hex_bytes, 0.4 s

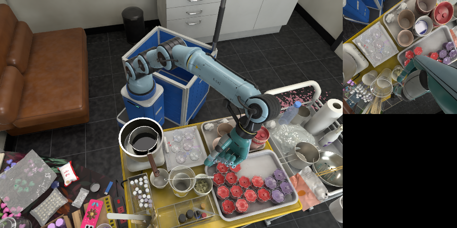R 136 721 289, -71 49 -50, 42 87 24, 5, tips 18 39 148, 18 72 150, 7 52 88, -12 48 79, -26 46 71. Camera 1784, 0 83 56, 100 0 0

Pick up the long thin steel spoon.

7798CD79887D6AE4A5F50800800800800800800800800800800800800800800800
